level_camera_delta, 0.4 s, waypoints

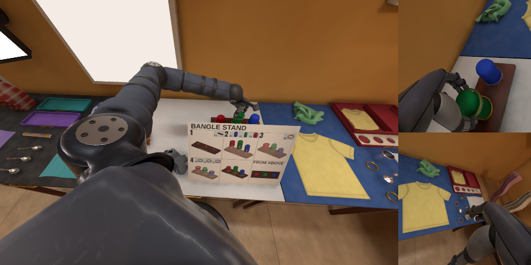R 565 252 5, 0 100 0, 71 0 71, 96, tips 15 -12 123, 21 106 124, 4 106 125, -13 107 122, -28 104 102. L 224 545 507, 0 100 0, -69 0 -73, 54, tips 14 -11 124, 24 -80 125, 6 -79 125, -10 -43 56, -22 -42 51. Base. Head 45 55. Camera 1434, 0 82 57, 100 0 0

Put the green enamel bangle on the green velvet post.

R500500500 L500510500500500500485t502480498i499511499m500509499r500500500l501500500 B500500500 E499500
